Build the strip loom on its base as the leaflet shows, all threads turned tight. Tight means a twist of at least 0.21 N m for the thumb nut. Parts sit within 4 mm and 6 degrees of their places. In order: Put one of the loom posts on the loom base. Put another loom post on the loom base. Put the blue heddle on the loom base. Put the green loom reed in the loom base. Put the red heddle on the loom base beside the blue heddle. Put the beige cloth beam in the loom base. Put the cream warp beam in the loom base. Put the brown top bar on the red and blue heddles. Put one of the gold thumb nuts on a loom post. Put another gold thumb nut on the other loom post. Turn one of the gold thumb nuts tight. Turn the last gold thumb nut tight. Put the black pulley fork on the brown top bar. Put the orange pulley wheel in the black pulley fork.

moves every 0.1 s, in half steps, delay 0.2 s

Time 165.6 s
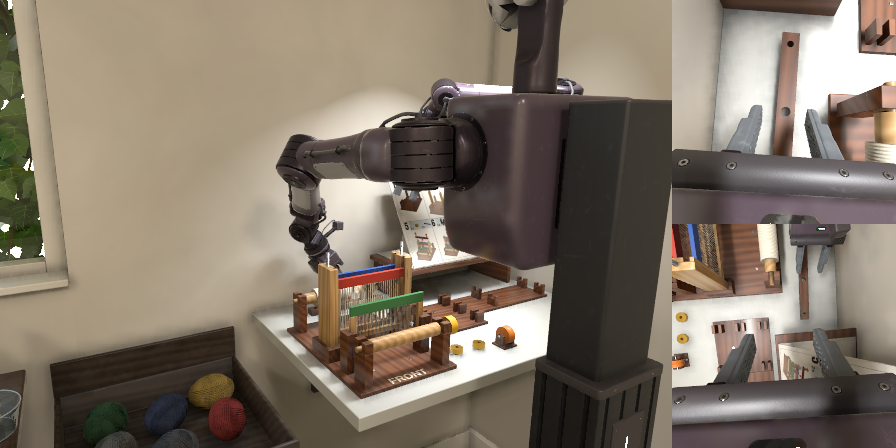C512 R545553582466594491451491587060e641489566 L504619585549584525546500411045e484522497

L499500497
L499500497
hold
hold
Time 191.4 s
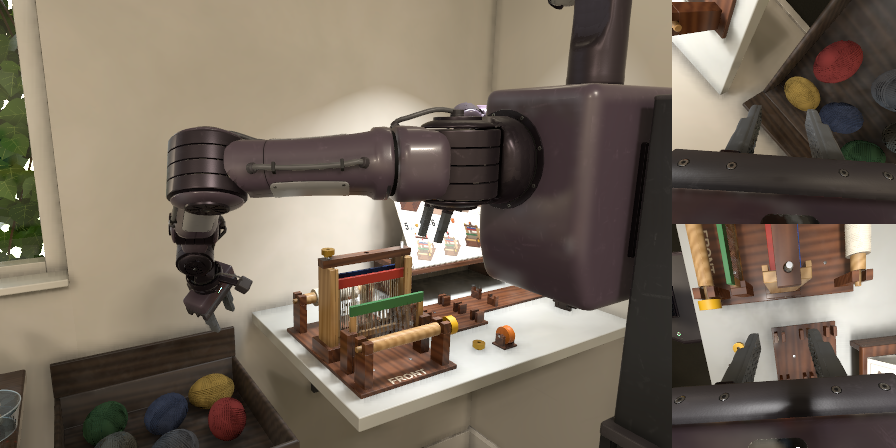C512 R558577538477597494453495588050e646498527 L442603501509584554458552426046e462513399

R549584473504500486500 L573430534488516497500
R552582470504500486500e500526504 L573430532486516496500
R555578469506500487500e497522503 L578432527486516498500
R556576466505498489500 L580434522484518502500
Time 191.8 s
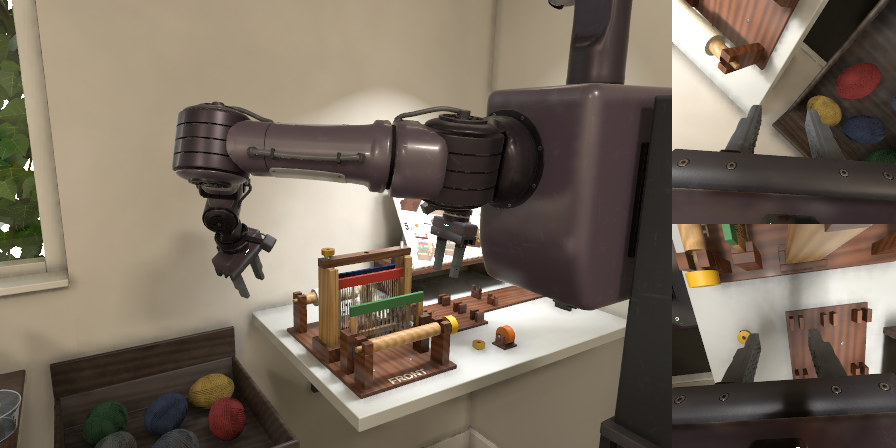C512 R568597533487599496453497588050e647504528 L457588510518587545450548427046e463506408

R556572461503498488500 L583438514481518505500
R554566460503498488500 L583442510479520508500e530448572
R542550468504498491500 L581452498475520513500
R529534478502498494500 L576462490475518518500
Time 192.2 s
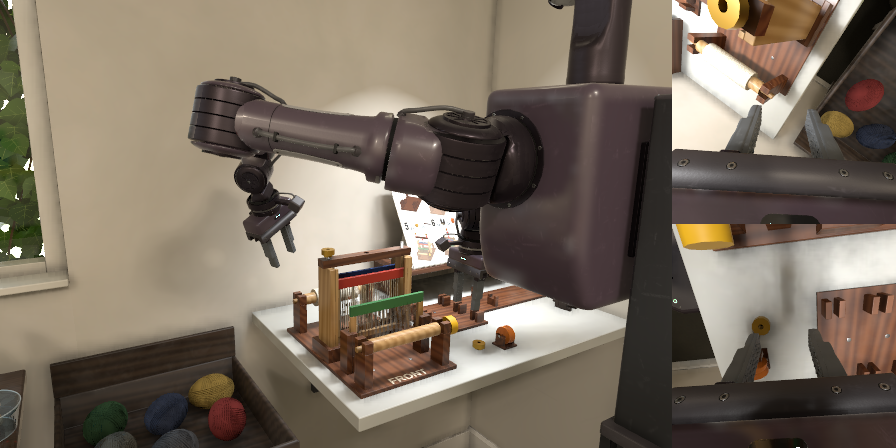C512 R581615524498600499452499588050e648510528 L477572514521594528438535430046e467496420

R516522489 L568474479476514520500
R507518494 L555482474475512522500e544456554
L540490474480510520500e544454543
L527494477487506516500e539460530
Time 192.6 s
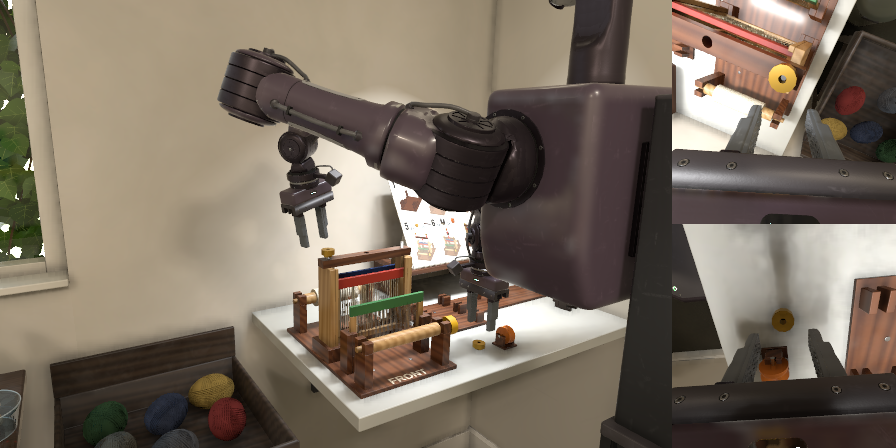C512 R586621522500600500451500587050e648513528 L490566512510599510428514432046e476486432

R498498499 L513498484492502509500
L503498493
hold
hold
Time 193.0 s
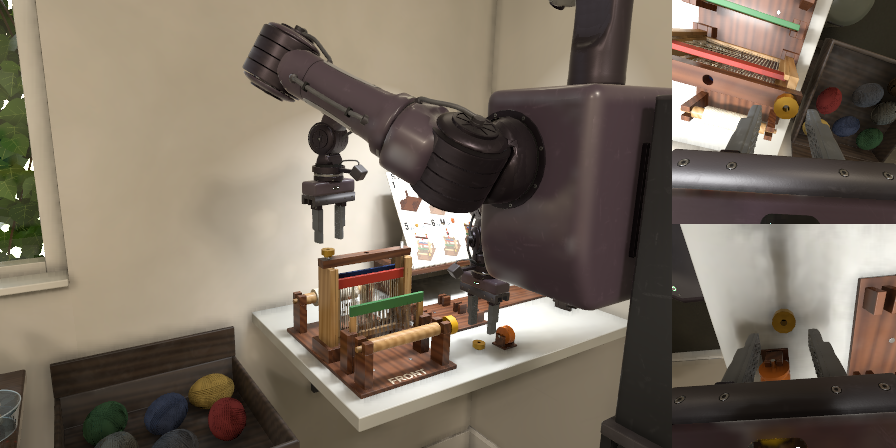C512 R585622522500600500451500587050e648513528 L496565508500600500424500435046e481480436

hold
hold
R500516496 L501520498
R499536493 L498538499
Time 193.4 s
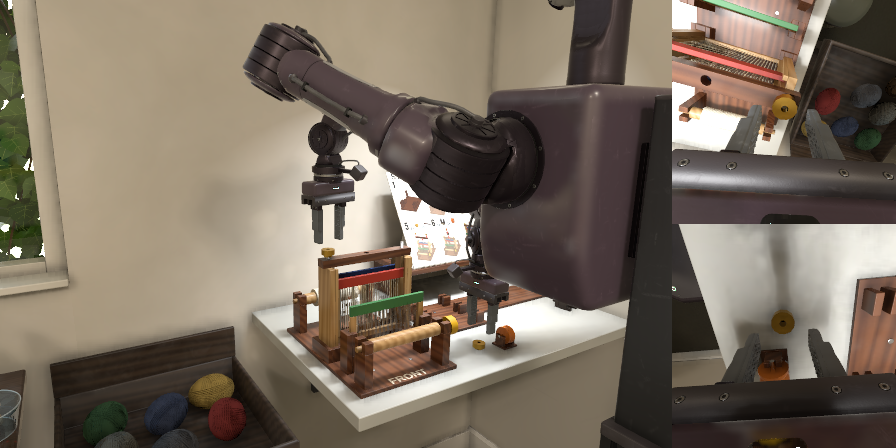C512 R585622522500600500451500587050e648513529 L495565508500600500424500434046e481480436

R498542495 L496538500
R498540499 L498526499
R501532498 L501512498
R502522496 L502502496
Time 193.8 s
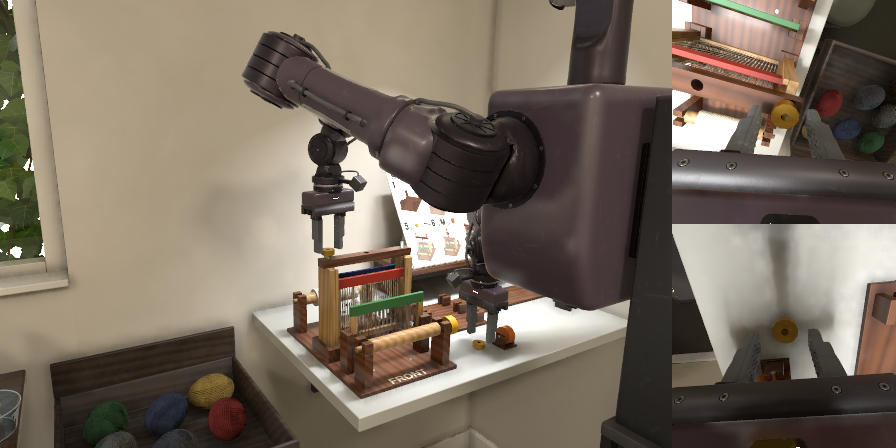C512 R585631521500600500451500587050e645518529 L495573508500600500424500434046e480484437

R501510498
hold
hold
R501498498
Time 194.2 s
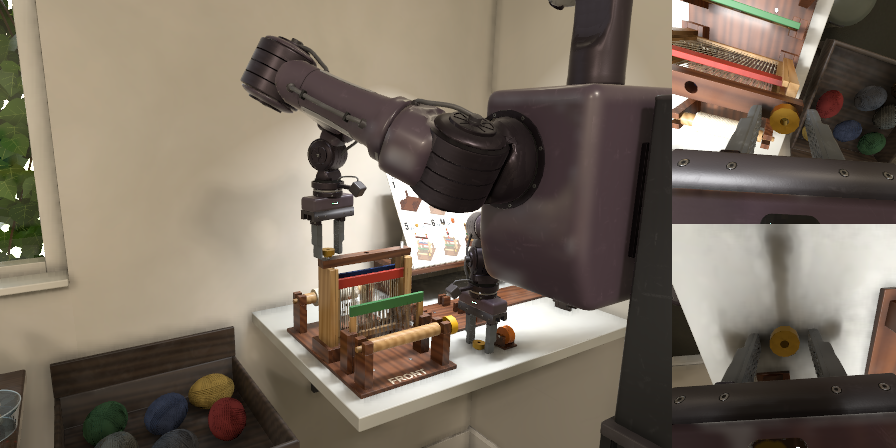C512 R585634521500600500451500587050e644520529 L495573508500600501424500434046e479484437

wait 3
L500500496
hold
hold
L501498498
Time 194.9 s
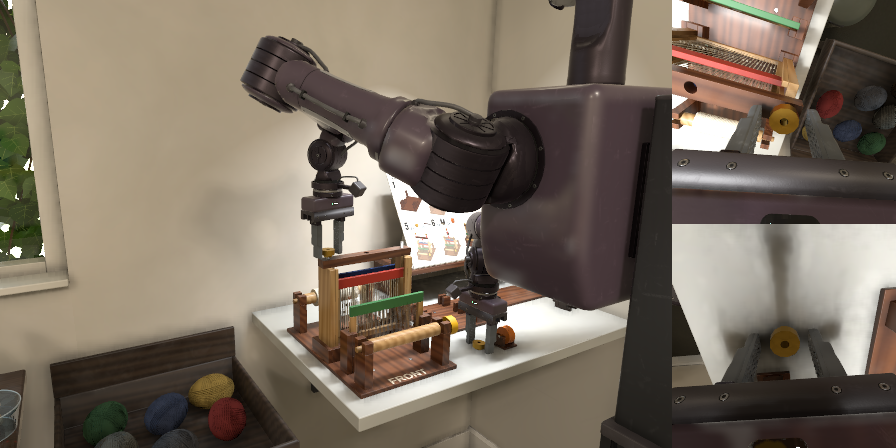C512 R585634521500600500451500587050e644520529 L495573508500600500424500434046e479484437

R501498498500500500460
R501498498500500500460
R501500498500500500460
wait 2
R501498498500500500461
hold
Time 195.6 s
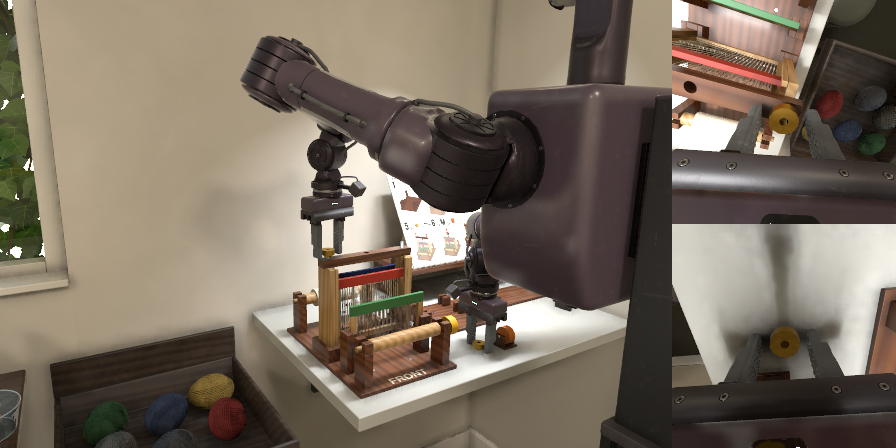C512 R585634521500600500451500587032e644520529 L495573508500600500424500435046e479484437

hold
R501484498
R501462498
R499436497500494500500e506462501
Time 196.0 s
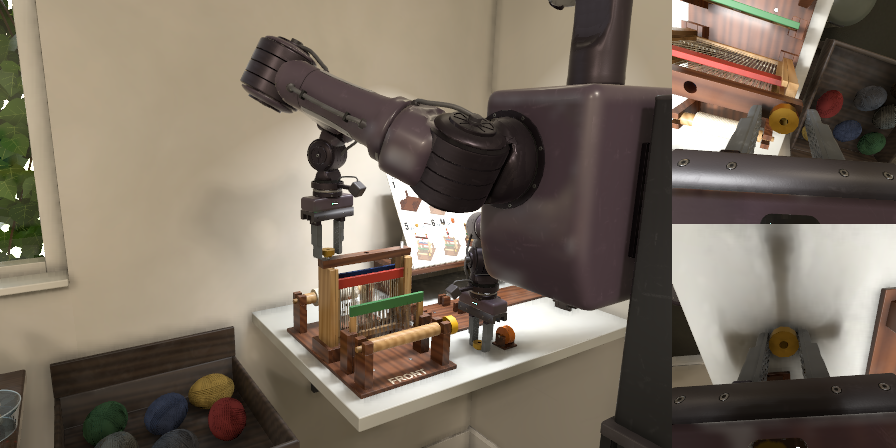C512 R585633521500600500451500587029e644519529 L495573508500600500424500435046e479484437

R496414498500488500500
R494400499500482500500
R489394500500478500500
R483394504501476498500
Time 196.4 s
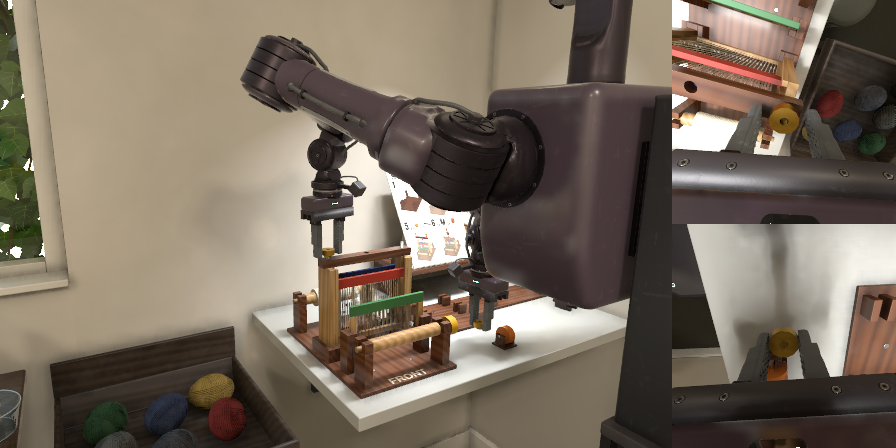C512 R584615521500600500444500583029e648509528 L495573508500600500424500435046e479484437

R478394506501474498500
R470396504500472500500e481430489
R463398506500470500500e467424486
R453404508499470497500e457426484
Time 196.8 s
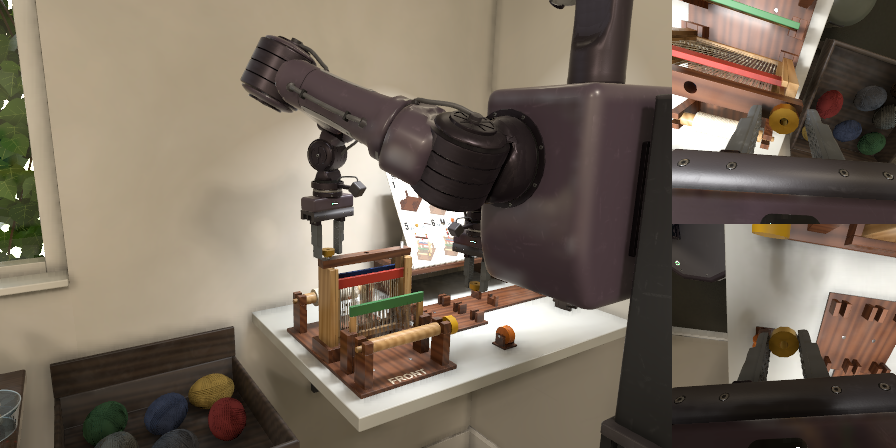C512 R579592522500600501428499570029e648496526 L495573508500600500424500434046e479484437

R442410512498470499500e448428480
R432418516500470500500e437430475
R425428518500470500500e426440470
R415442520500472500500e416460472
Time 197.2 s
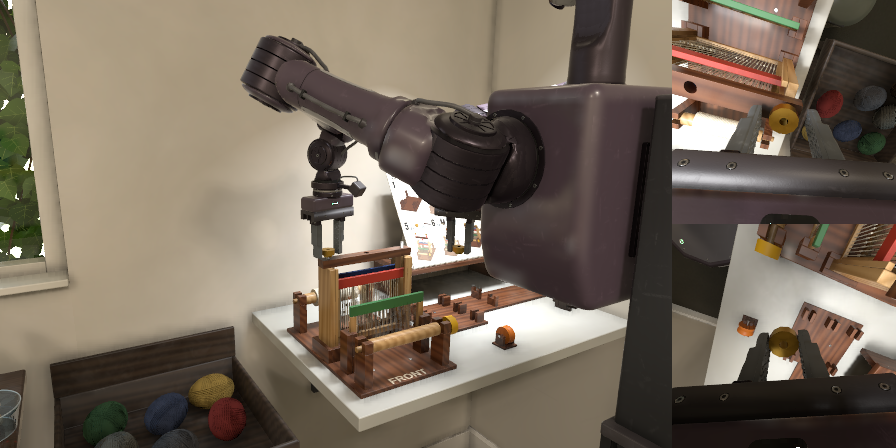C512 R566572525500600500414500551029e637479522 L495573508500600500424500435046e479484437

R405458522502474501500
R407482523502476501500
R420512520500480500500
R444526513501486503500
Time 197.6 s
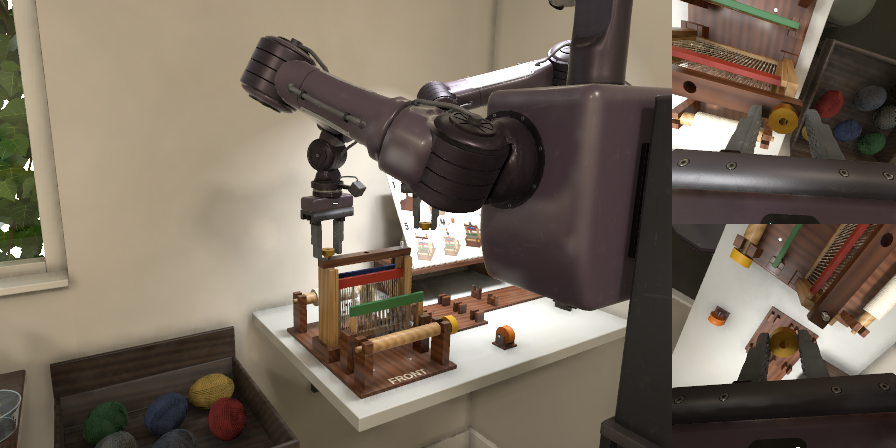C512 R544563531501600500405501530029e617474516 L494573508500600500424500434046e479484437

R475522507501494503500
R497516503
R504514500
R505510498
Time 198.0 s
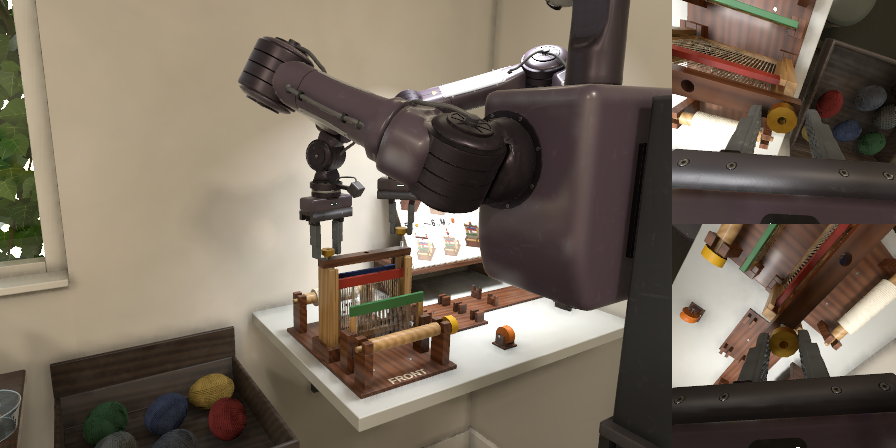C512 R538568533500600500403500526029e609477515 L494573508500600500424501434046e479484437

hold
hold
hold
hold
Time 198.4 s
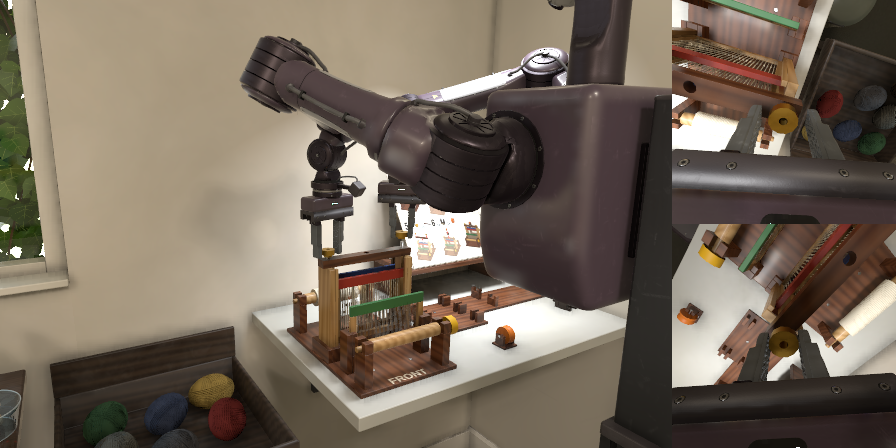C512 R538569533500600500403500526029e609478515 L494573508500600500424500435046e479484437

hold
hold
R504498500
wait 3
R503504497500498500500
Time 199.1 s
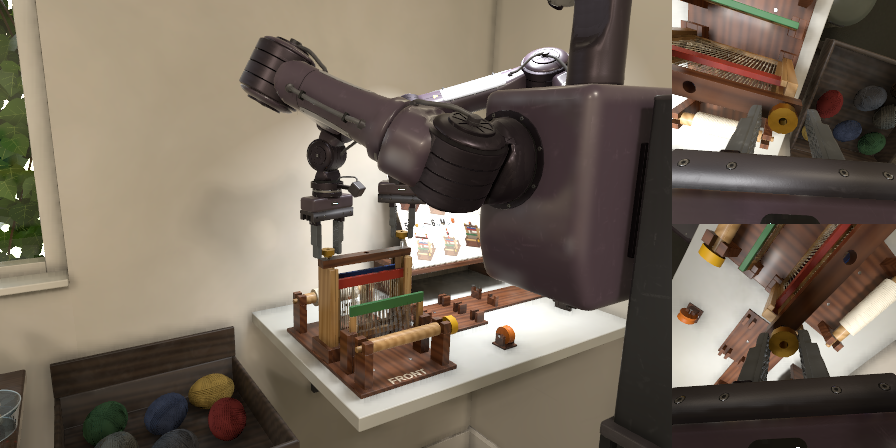C512 R538569533500600500403500526029e609478515 L494573508500600500424500435046e479484437

R505510498
R505510498
R503506499
R503506499
R503506497
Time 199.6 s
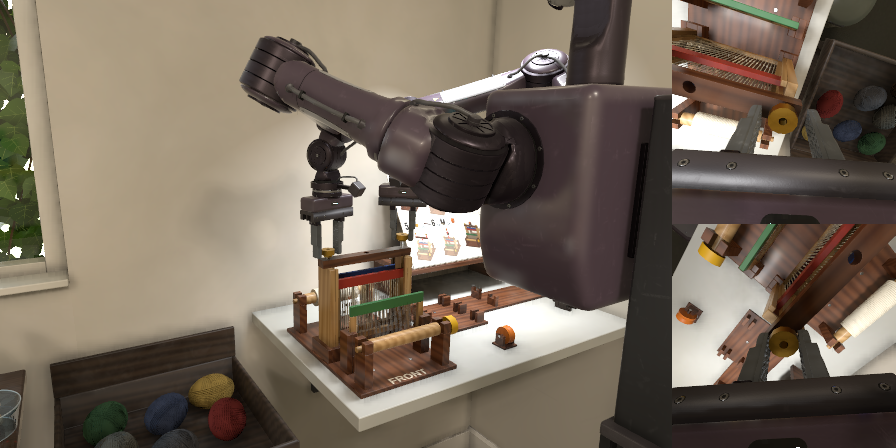C512 R539571533500600500403500525029e609479516 L494573508500600500424500435046e479484437

hold
hold
hold
R503506499 L503498497500500500460
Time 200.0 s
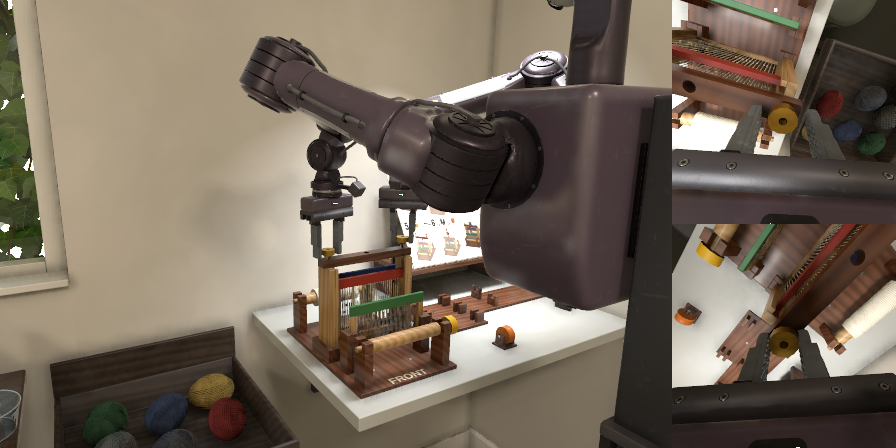C512 R539572533500600500403500525029e609479516 L494573508500600500424500435046e479484437

R503510499 L503498497500500500460
R503506499 L503498499500500500460
L503498499500500500460
L501500498499500502471
hold
